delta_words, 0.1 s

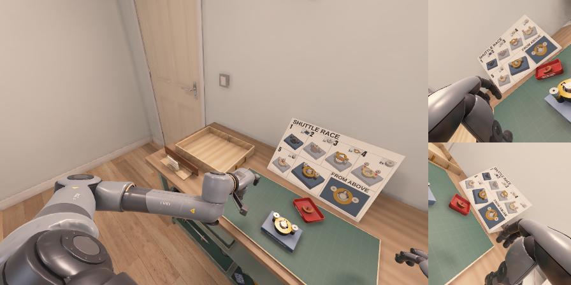R 497 515 135, 22 95 23, 28 -29 92, 62, tips 16 7 124, 27 86 125, 6 86 125, -13 40 66. L 124 500 401, 20 95 25, -66 32 -68, 40, tips 17 -8 117, 27 -85 119, 6 -44 75, -13 -40 67. Camera 1440, 0 57 82, 100 0 0

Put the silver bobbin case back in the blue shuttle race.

R right 0 tipaway 0 close 1t500500500i500500500r500500499 L left 42 up 2 away 29 tipaway 1 ccw 1 close 1t500500501i500500501m500500500r500500500
